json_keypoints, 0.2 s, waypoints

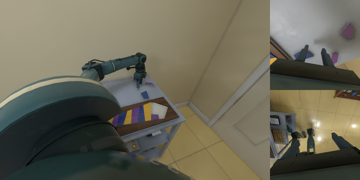R 320 -266 296, 0 0 -100, 0 -100 0, 110. L 478 511 56, 0 0 -100, 89 45 0, 45. Base. Head 52 40. Camera 82 67 502, 48 60 -64, 78 -62 0
{"right": {"points": [319.7, -266.3, 416.1, 319.8, -201.1, 296.2, 319.7, -331.1, 296.0]}, "left": {"points": [478.6, 511.3, 176.3, 507.2, 525.5, 56.2, 449.6, 496.2, 56.4]}, "base": [0.0, 0.0, 0.000], "head": [0.901, 0.699]}

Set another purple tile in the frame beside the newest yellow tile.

{"right": {"points": [319.7, -266.4, 416.0, 319.8, -201.2, 296.0, 319.8, -331.2, 295.9]}, "left": {"points": [490.3, 537.3, 167.4, 516.8, 556.3, 47.5, 463.7, 519.4, 47.4]}, "base": [-0.1, -0.2, 0.000]}
